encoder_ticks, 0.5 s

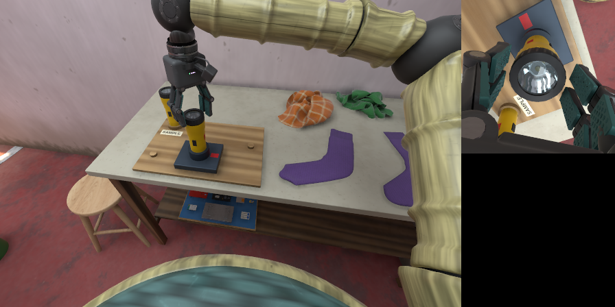R joints 110 13 97 105 -67 -95 -132, 548 172 196, -1 1 -100, -72 70 1, 69. Torso joints 436. Camera 129 11 485, 69 10 -72, 14 -99 0
3304,2201,3151,3245,1283,966,548,69,436

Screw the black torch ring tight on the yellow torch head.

3263,2195,3194,3244,1254,924,157,55,435
